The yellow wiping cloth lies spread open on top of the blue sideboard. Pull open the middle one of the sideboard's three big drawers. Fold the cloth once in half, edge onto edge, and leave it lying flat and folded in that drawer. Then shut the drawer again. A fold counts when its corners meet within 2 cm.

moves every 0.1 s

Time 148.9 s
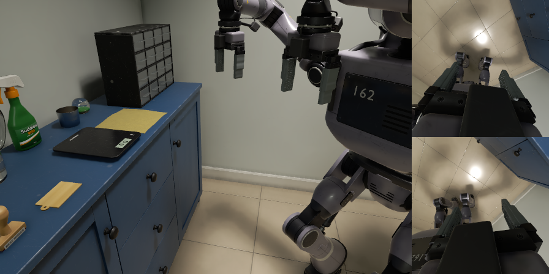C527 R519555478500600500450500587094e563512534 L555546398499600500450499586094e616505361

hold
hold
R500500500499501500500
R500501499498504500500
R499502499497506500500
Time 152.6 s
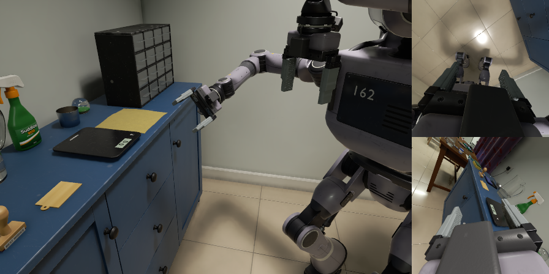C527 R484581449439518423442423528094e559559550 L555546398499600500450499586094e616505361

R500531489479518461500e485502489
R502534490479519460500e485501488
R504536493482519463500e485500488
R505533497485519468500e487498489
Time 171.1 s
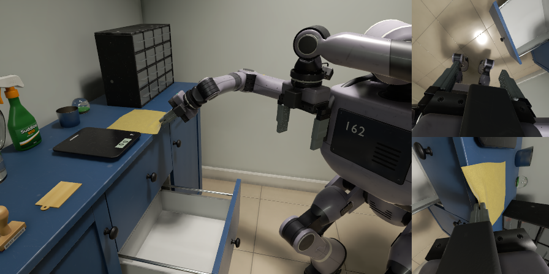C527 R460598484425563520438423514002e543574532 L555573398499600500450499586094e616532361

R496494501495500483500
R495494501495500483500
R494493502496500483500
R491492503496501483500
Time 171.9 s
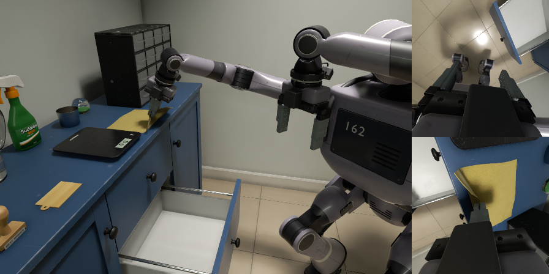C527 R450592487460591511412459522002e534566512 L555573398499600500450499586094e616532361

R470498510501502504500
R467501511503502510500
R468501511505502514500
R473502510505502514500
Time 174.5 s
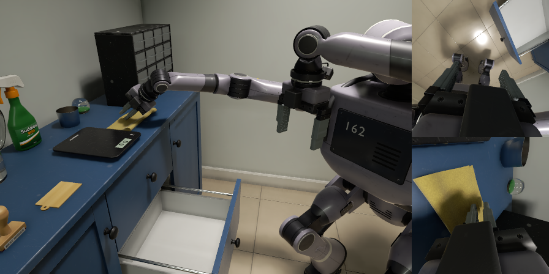C527 R423596495427564525439423519016e531571503 L555573398499600500450499586094e616532361

R491485503500503509500
R497482500496506507540
R502488500492510505540
R504494500489512505540
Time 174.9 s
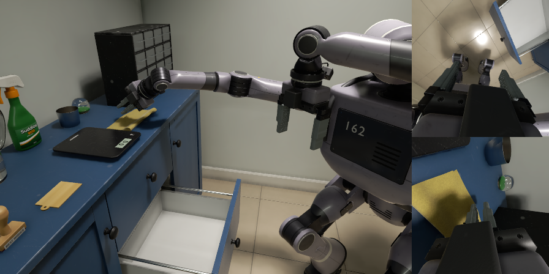C527 R421591496424559529448419528016e531570502 L555573398499600500450499586094e616532361

R504496499488513505540
R503497501488513505540
R503498500488513505540
R504499500488513506500
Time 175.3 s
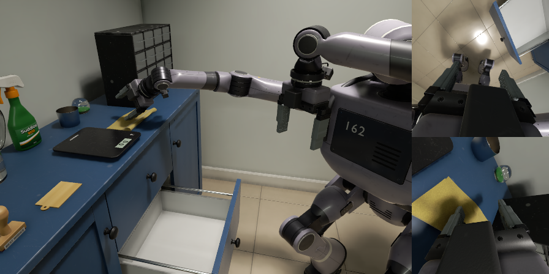C527 R423589496426558533464424554080e531569502 L555573398499600500450499586094e616532361

R504499499488513506500
R503499500488513505500
R503499500488513505500
R503499500489513506500
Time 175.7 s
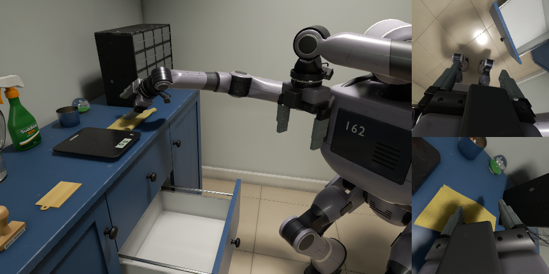C527 R424589496427558537480431570080e531569502 L555573398499600500450499586094e616532361

R503499499489512506500
R503499499488513505500
R504499500488513505500
R504499500488513506500
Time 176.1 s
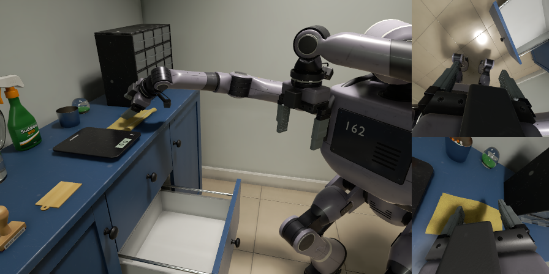C527 R426588495430558541503445583080e530569500 L555573398499600500450499586094e616532361

R503499501488513506500
R503500500488513505500
R504500499488513505500
R504499499488513506500
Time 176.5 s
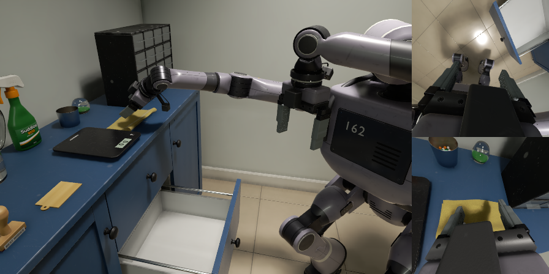C527 R427588495432560543521459589080e530569498 L555573398499600500450499586094e616532361

R503499500489513506500e501494495
R503499500489513505500
R504498499488513505500
R504499499488512505500
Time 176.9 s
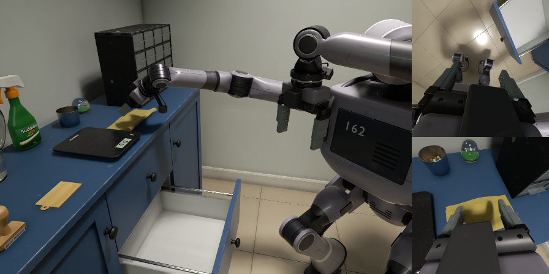C527 R429587495436562546541477588080e530568496 L555573398499600500450499586094e616532361

R503500500488512506500
R503500499489512506500
R503499499490511505500
R502499500493508503500
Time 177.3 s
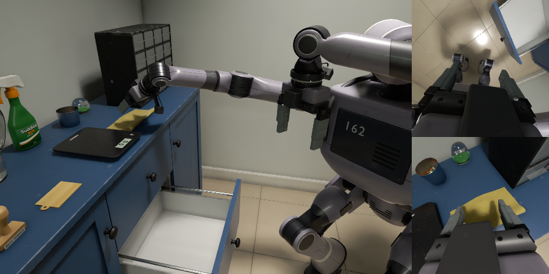C527 R430587495439564546558497581080e530568494 L555573398499600500450499586094e616532361

hold
hold
R501512499499501501500
R501523499498503501500
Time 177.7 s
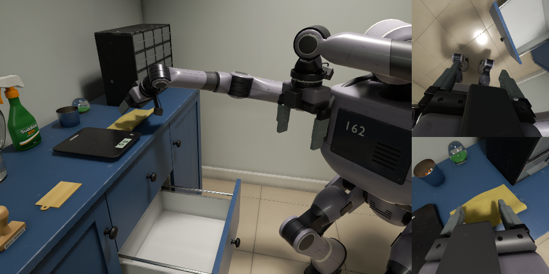C527 R431589495439564547560499580080e530568495 L555573398499600500450499586094e616532361

R501524500498503501500
R500518499
R500514500
R500513500500499500500
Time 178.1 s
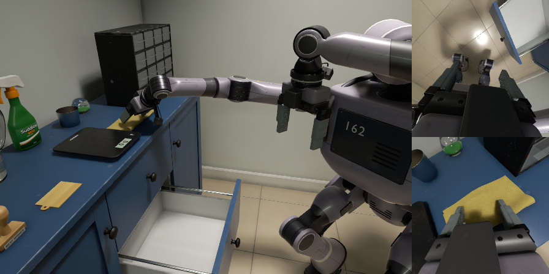C527 R431598495439564547562501578080e530572497 L555573398499600500450499586094e616532361

R502508499500494500500
R503506499500488500500
R505506500499484499500
R505506500499482499500
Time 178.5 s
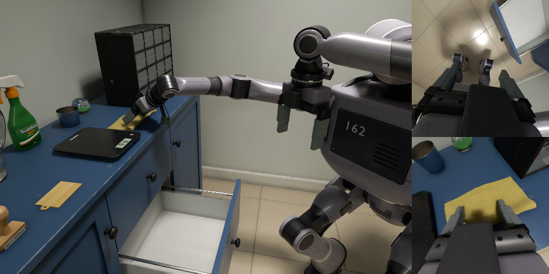C527 R432598494432564536547501588080e531574508 L555573398499600500450499586094e616532361

R505505500499481499500
R505505500499481499500
R505505500499481500500
R505505500499481500500
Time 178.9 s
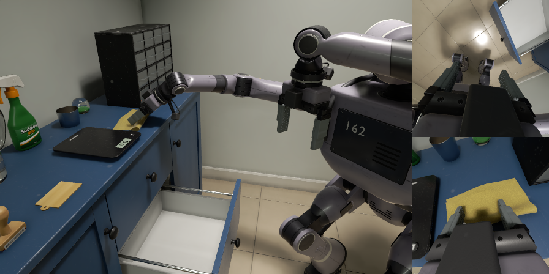C527 R435598493424563516521501598080e536576521 L555573398499600501450499586094e616532361

R505505500499481499500
R505505500499480499500
R505504500499480499500
R505504500500480499500
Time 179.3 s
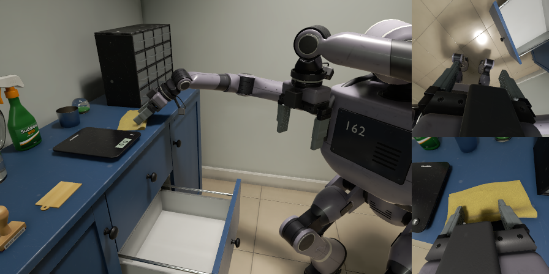C527 R437598493423564494493501600080e540578530 L555573398499600500450499586094e616532361

R504504499500481500500
R505504499499481500500
R505504499499480499500e506500508
R505504498500480499500e505499506
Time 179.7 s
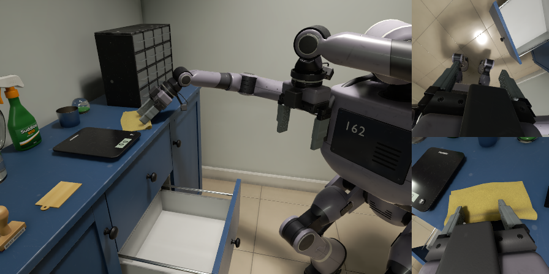C527 R439598492428564473466501594080e544579534 L555573398499600500450499586094e616532361

R504504498500480499500
R504504498500480499500
R504504498500480499500
R505504498500480499500
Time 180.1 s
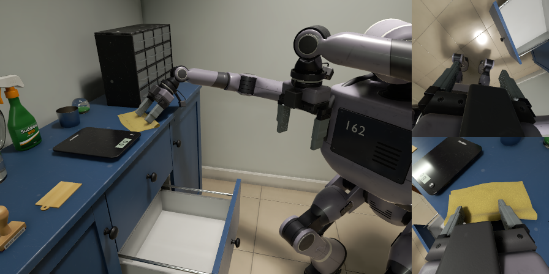C527 R441599492437564457444501583080e544579534 L555573398499600500450499586094e616531361

R505503498499480500500
R505503498500480500500
R504504498500482499500
R504504498500485499500
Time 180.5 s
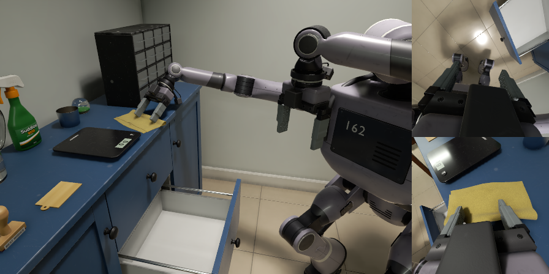C527 R443599491452564440422501563080e540579529 L555573398499600500450499586094e616531361

R503504498500491499500
R501504498500496499500
hold
hold
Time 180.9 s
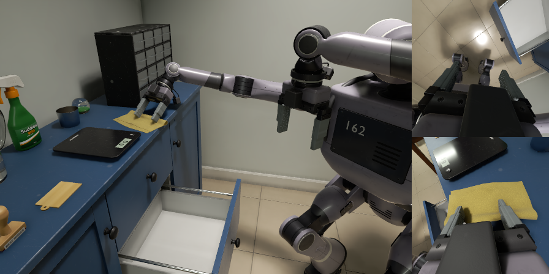C527 R443599491455564437419501558080e539579527 L555573398499600500450499586094e616531361

R500496499500503499490
R498489498501506499500
R495488498501511500500
R492492497501516500500
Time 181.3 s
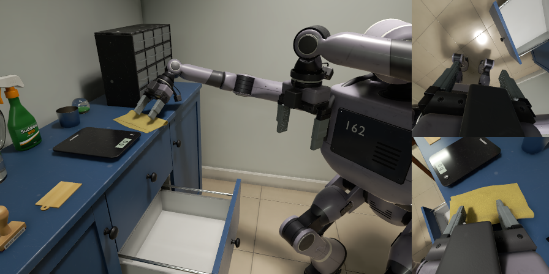C527 R442595490449565444426500568070e539578528 L555573398499600500450499586094e616531361

R490497498500518500500
R490497498500518501500
R491499498501518501500
R491500498501517501500e502496501
